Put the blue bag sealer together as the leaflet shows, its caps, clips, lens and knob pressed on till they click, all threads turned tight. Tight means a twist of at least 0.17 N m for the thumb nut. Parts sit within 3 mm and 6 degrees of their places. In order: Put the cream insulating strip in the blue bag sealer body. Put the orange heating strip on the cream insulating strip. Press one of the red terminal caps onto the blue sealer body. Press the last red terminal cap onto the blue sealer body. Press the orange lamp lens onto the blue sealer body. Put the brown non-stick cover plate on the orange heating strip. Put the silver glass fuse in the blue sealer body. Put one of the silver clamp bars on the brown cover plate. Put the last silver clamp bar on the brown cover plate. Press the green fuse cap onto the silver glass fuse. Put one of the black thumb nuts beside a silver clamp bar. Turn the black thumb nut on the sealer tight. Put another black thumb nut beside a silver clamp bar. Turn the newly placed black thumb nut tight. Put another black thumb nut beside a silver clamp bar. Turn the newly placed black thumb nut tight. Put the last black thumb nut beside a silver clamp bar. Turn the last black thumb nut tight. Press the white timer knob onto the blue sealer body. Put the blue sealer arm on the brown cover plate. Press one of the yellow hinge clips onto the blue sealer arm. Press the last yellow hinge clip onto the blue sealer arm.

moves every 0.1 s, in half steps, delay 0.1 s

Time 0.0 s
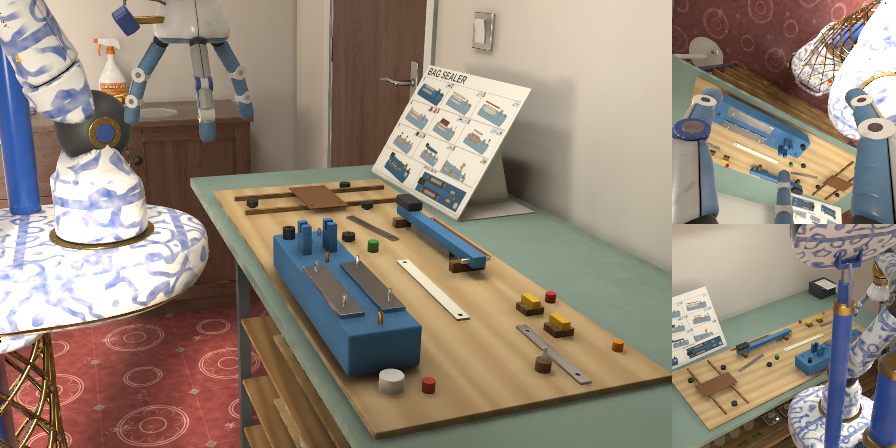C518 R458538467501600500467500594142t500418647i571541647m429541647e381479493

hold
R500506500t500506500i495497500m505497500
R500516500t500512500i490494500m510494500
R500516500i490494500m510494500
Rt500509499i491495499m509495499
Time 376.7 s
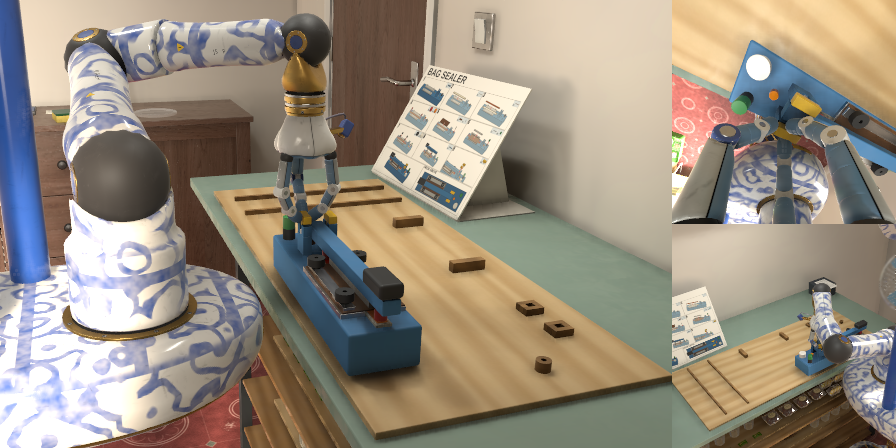C518 R490581511501600499531499405014t500484646i510505646m485509645e410529529

R500510500t501517491i475488482m524488484
R500512500t501517490i475488481m526488483
R500514500t501519489i472486478m528486480
R500516500t501521487i470485475m531485477
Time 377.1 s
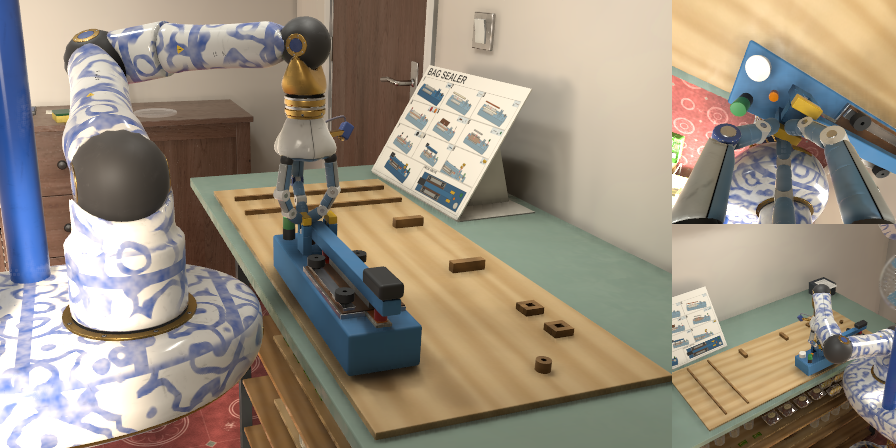C518 R490583512501600499531499405010t500486645i509505644m486508644e410530529

Rt501522487i469484474m532485477
Rt500524485i470483474m530483478
R502512498
hold
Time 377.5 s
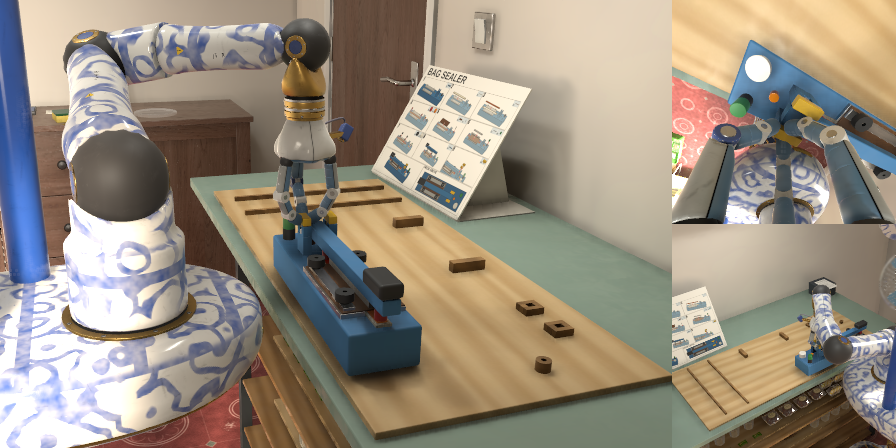C518 R490583512501600499531499405009t500487644i508504644m486506643e410530529

hold
R502514498
R502516498
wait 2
R502510498
R502504498
R502498498
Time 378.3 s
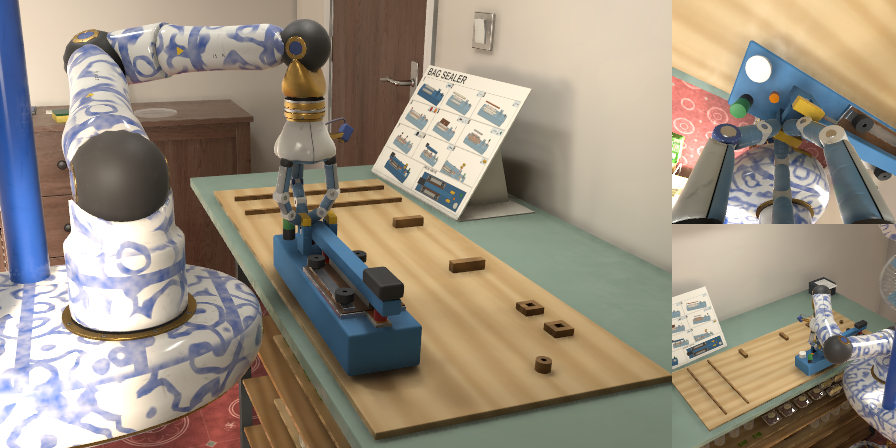C518 R490583512501600499531499405008t500487644i508503643m486505643e410530529

R502494498
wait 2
R502500498t500517490i476488482m524489484
R502502498t500506497i491495495m509496496
Rt500499500i501500500m499500500
Rt500499500i501501500m499501500
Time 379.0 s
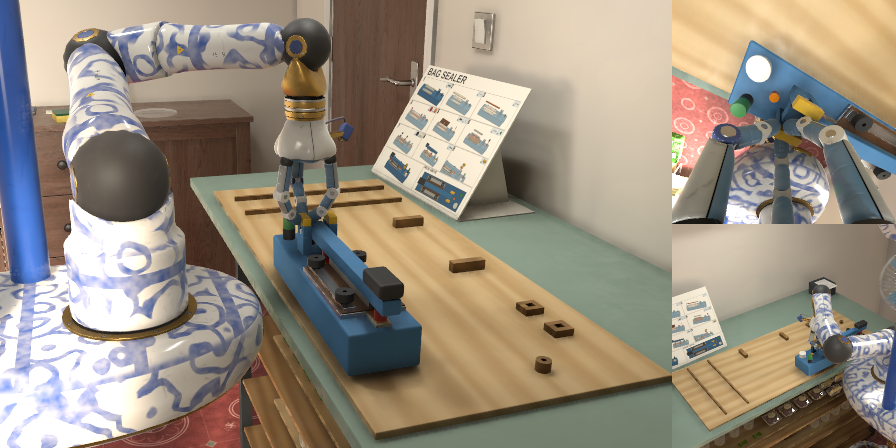C518 R490583512501600499531499405012t500485644i510503645m484505645e410529529

Rt500499500i501501500m499501500
Rt500499500i501501500m499501500
Rt500494500i506505500m496504500
Rt500491501i512509501m494507501
Rt500491502i514511502m494508502
Rt500496502i515510503m497504502
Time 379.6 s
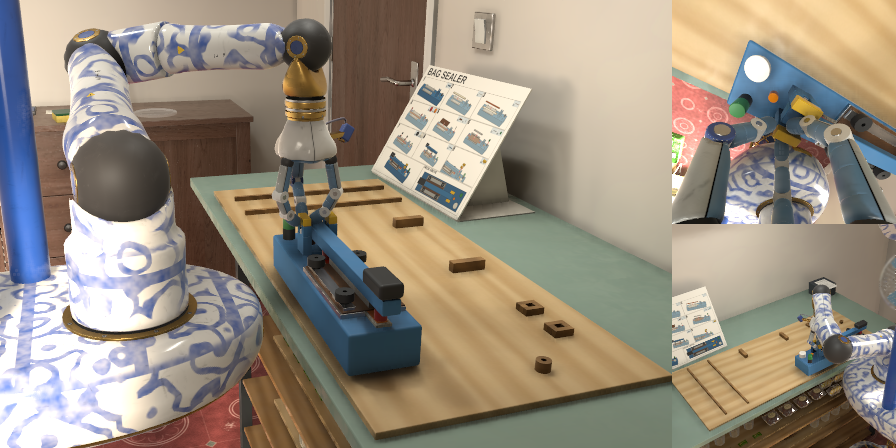C518 R490583511501600499531499405025t500478645i514508644m479510645e410529529

Ri515509503m500501501
Ri515509503
Ri515508504m501500500
Rt500499500i515508505
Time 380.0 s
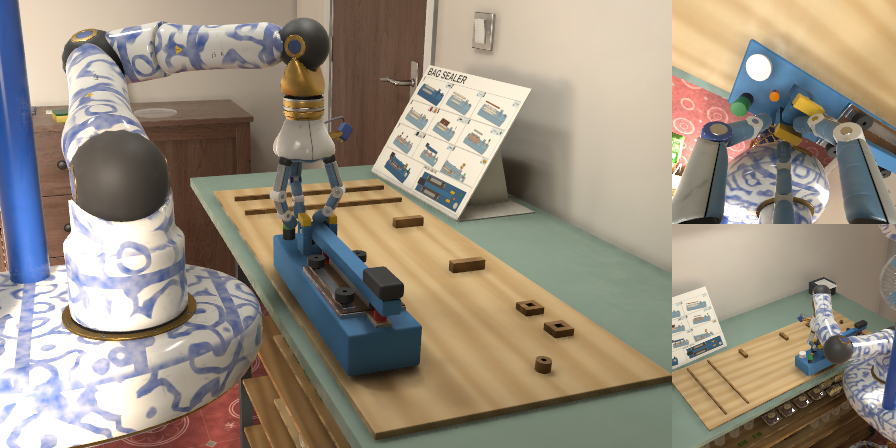C518 R490583512501600499531499405032t500475647i518512643m478512646e410529529

R504500499i516508505
R504490499i517508505e508500503
R506474499t500497500i520509504m497502500
R506456499t500491500i523510502m492505500
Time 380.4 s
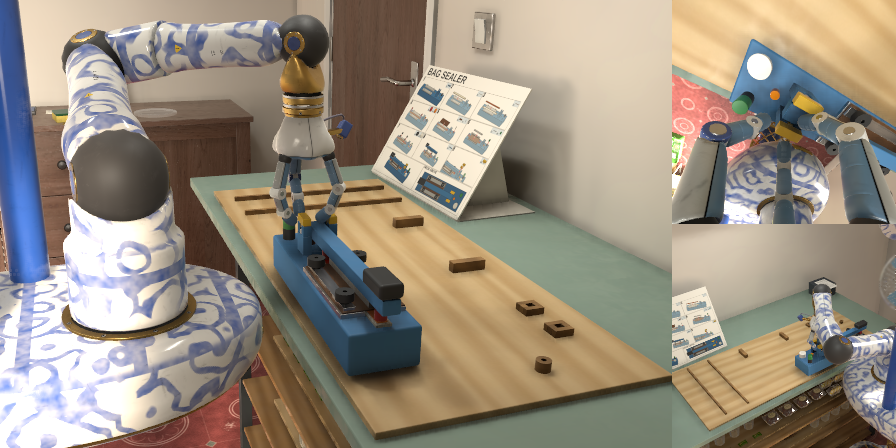C518 R490580511501600499531498405038t500474647i525517647m478513646e410529529

R504442499t500488500i525511500m489506500
R500430500i511504499e501444478
R500422500i495497499e498432470
R500420500i488494499e496424460
